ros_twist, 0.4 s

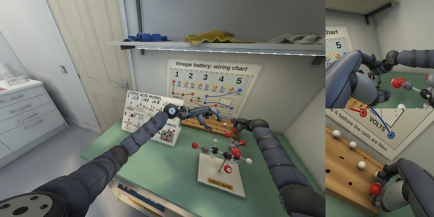R 820 -228 64, 23 5 -97, 97 0 23, 27, tips 15 26 125, 23 68 126, 6 67 126, -10 40 67, -21 39 60. L 601 -50 237, 2 -76 -65, -59 51 -62, 41, tips 15 -18 125, 24 -75 125, 7 -75 125, -10 -40 66, -21 -39 59. Base. Head 22 33. Camera 133 33 590, 78 31 -55, 37 -93 0

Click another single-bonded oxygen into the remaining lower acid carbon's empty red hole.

right_twist: {linear: {x: 0.000, y: 0.000, z: 0.000}, angular: {x: 0.00, y: 0.00, z: 0.00}}
right_gripper: {position: 0.009}
right_thumb: {thumb_x: 0.000, thumb_y: 0.014, thumb_z: -0.003}
right_index: {index_x: 0.001, index_y: -0.006, index_z: -0.002}
right_middle: {middle_x: 0.000, middle_y: -0.005, middle_z: -0.003}
right_ring: {ring_x: 0.000, ring_y: 0.000, ring_z: -0.005}
right_little: {little_x: 0.000, little_y: 0.000, little_z: -0.003}
left_twist: {linear: {x: 0.000, y: 0.000, z: 0.000}, angular: {x: 0.00, y: 0.00, z: 0.00}}
left_gripper: {position: 0.041}
left_thumb: {thumb_x: 0.000, thumb_y: 0.000, thumb_z: 0.000}
left_index: {index_x: 0.000, index_y: 0.000, index_z: 0.000}
left_middle: {middle_x: 0.000, middle_y: 0.000, middle_z: 0.000}
left_ring: {ring_x: 0.000, ring_y: 0.000, ring_z: 0.000}
left_little: {little_x: 0.000, little_y: 0.000, little_z: 0.000}
cmd_vel: {linear: {x: 0.000, y: 0.000}, angular: {z: 0.000}}
head: {pan: 0.00, tilt: 0.00}
